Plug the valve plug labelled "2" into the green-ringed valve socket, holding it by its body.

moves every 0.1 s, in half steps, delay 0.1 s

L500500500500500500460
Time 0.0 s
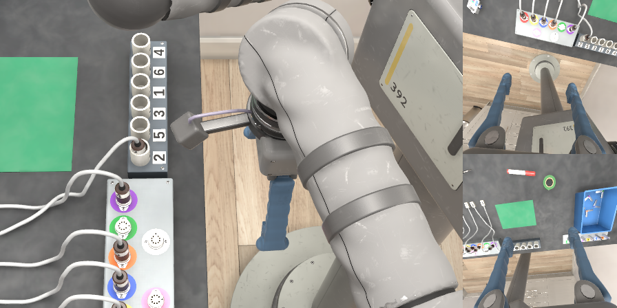C562 R431699447500600500491500600124e481664387 L520697342500600500491500600124e555642267

L497506506500500502460
L491514517501502506460
L482532536500504512500
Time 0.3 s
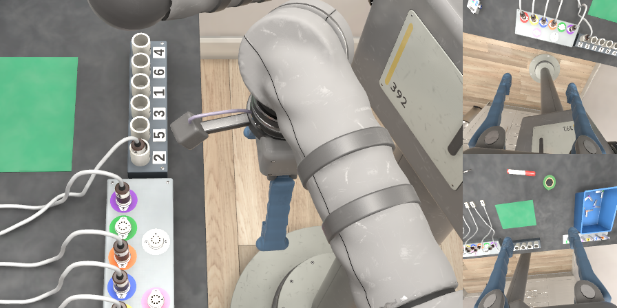C562 R431699447500600500491500600124e481664387 L520697342500600500491500600124e555642267

L472552558501508518460
L463568575500510524460
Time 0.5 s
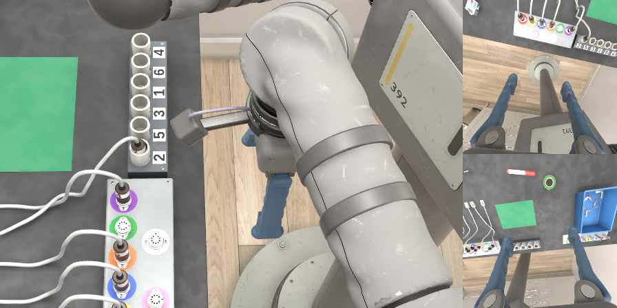C562 R431699447500600500491500600124e481664387 L518699344497600500492500600086e554643268

L457578588501512529460
L454582592503512531460
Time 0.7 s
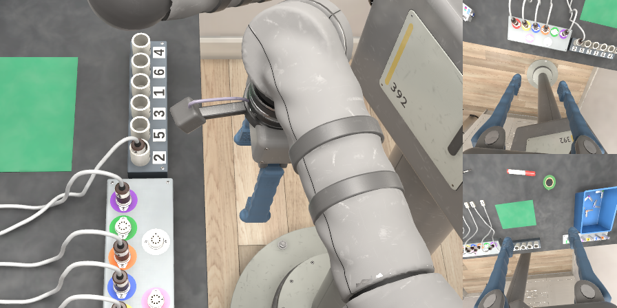C562 R431699447500600500491500600124e481664387 L516704350491600500494499600084e549645272

L456584596503512533460
L454584596503514533472e438544567
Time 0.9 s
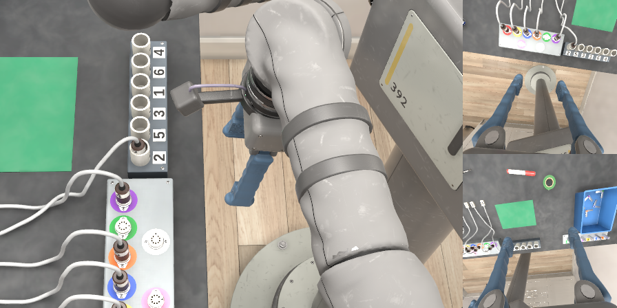C562 R431699447500600500491500600124e481664386 L511713359481598501499499600052e542649279

L454584596503514533500
L448586591503514533500
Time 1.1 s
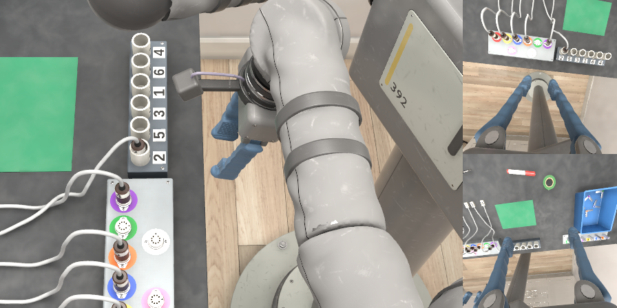C562 R431699447500600500491500600124e481664386 L508718365475597501501499600038e539651282

L444588584503512533500
L435590574503512533500
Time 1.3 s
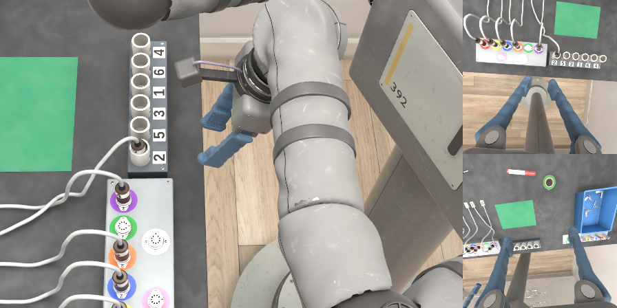C562 R431699447500600500491500600124e481664386 L504725373466594503505499600038e534654288

L429592563503512531500
L427586549503512529500e468562543
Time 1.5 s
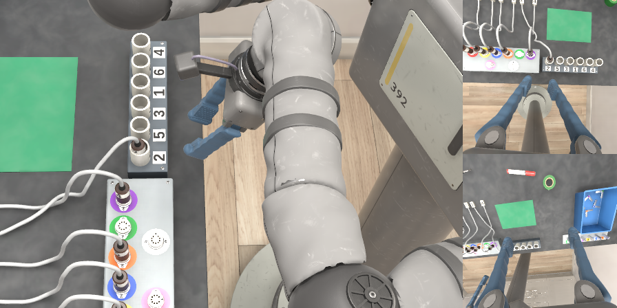C562 R431699447500600500491500600124e481664386 L499732379458591504509499600038e531658294

L433578536502510525500
L444560521503508519500
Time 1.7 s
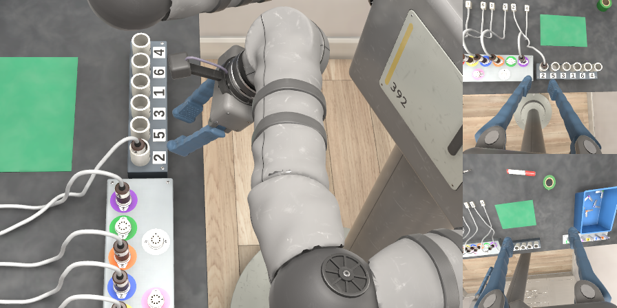C562 R431699447500600500491500600124e481664386 L492741385450586507513500599038e527665300

L458542511502504514500
L473526506
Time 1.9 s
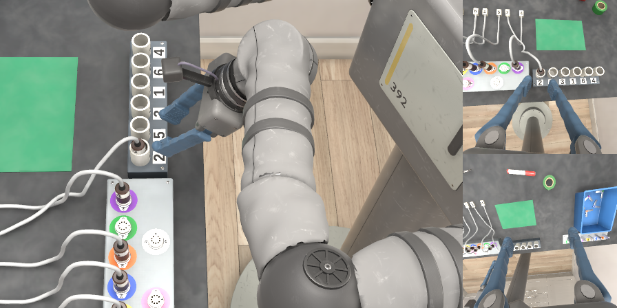C562 R431699447500600500491500600124e481664386 L488745386446584508514500599038e526667301

hold
hold
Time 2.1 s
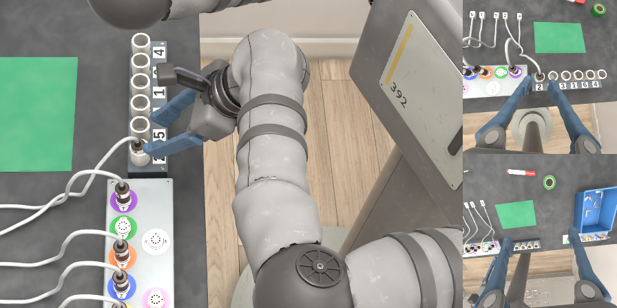C562 R431699447500600500491500600124e481664387 L485748387444582509515500599038e525669302

hold
hold
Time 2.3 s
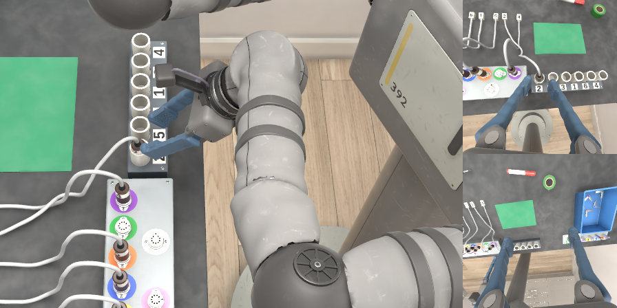C562 R431699447500600500491500600124e481664387 L485749387443582509515500599038e525670302

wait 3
L490508500500502500493
L479516503
